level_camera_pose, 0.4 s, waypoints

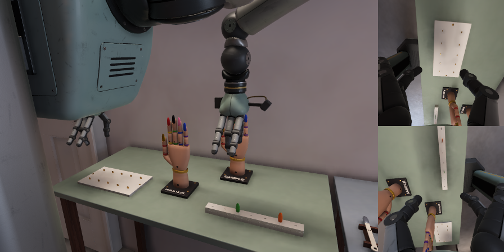R 119 243 646, -1 100 -2, -44 -3 -90, 80, tips 0 -50 146, 23 102 130, 0 48 147, -23 102 129. L -360 270 854, 0 100 0, 43 0 90, 78, tips 0 49 145, 23 -101 131, 0 -47 147, -23 -100 131. Base. Camera 473, -1 27 96, 100 5 0
R530561411499600498456497410080t500500500i500500500m500500500r500500500 L410568464500600500543500590078t500500500i500500500m500500500r500500500 B500500500

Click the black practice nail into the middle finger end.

R544567399499600500456499410079 L410568463500600500543500590078t500501500i500499499r500497497
